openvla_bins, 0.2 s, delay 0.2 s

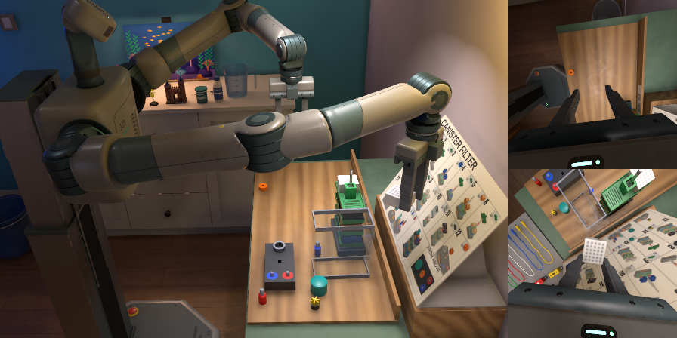R 358 69 1083, 5 85 52, 68 -41 61, 46. L 117 -119 1471, 5 85 52, 100 -4 -3, 63. Base. Camera 1720, -5 -85 -52

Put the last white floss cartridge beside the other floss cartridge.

116 120 150 128 103 113 84 128 128 128 128 128 128 126 128 128 128
